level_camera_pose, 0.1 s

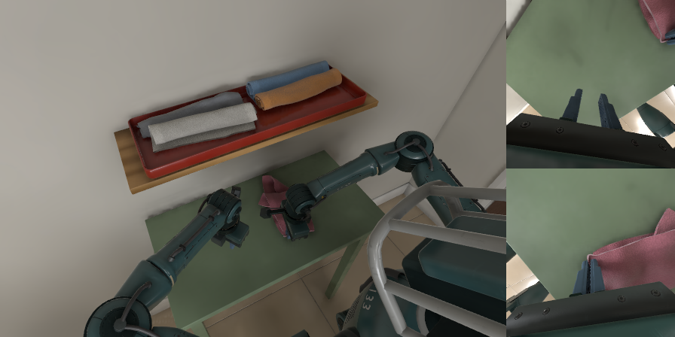R 104 818 459, -4 100 8, -25 -9 96, 3. L -82 744 396, -6 99 12, 87 12 -47, 31. Base. Camera 836, -1 75 67, 100 1 0
R526705365496600508475491596003 L479686349494599512587512453031 B500500500

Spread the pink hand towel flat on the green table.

R526705365496600508475491596000
